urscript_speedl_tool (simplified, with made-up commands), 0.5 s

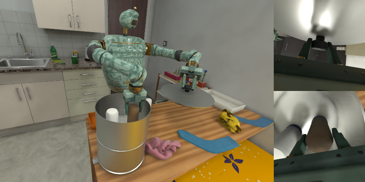R 13 383 573, -1 100 1, 93 0 37, 66. L 301 247 635, -25 67 -70, 94 -2 -35, 39. Base. Camera 1554, 4 42 91, 100 -8 0

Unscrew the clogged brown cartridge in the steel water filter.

right: speedl(in_tool([0.000, 0.000, -0.001, 0.00, -0.01, 0.56]), a=5)
right: rq_move(91)
left: speedl(in_tool([0.000, 0.000, 0.000, 0.00, 0.00, 0.00]), a=5)
left: rq_move(187)
set_base([0.000, 0.000, 0.000])
